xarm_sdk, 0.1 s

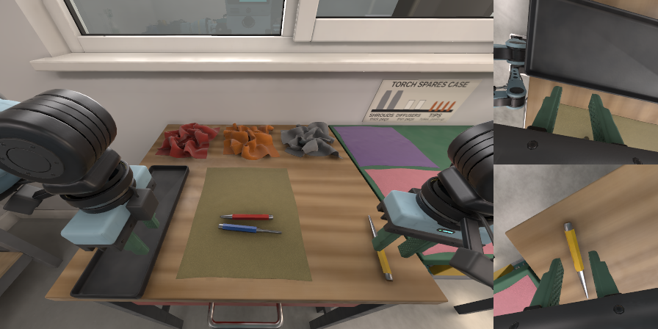R 378 -269 826, 0 1 -100, 26 97 1, 34. L 388 179 851, 0 0 -100, 100 -1 0, 36. Base. Head 0 42. Camera 247 0 1148, 74 0 -67, 0 -100 0
right.set_servo_cartesian([378.4, -269.0, 825.8, 179.5, 0.1, 165.2])
right.set_gripper_position(264)
left.set_servo_cartesian([388.3, 179.5, 850.6, 179.8, -0.1, 89.6])
left.set_gripper_position(280)
base.move(0.0, 0.0, 0.0)
head.move(-0.1, 42.0)

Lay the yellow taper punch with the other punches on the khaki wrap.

right.set_servo_cartesian([378.4, -269.0, 823.8, 179.5, 0.1, 165.3])
left.set_servo_cartesian([388.3, 179.4, 850.6, 179.8, -0.1, 89.6])
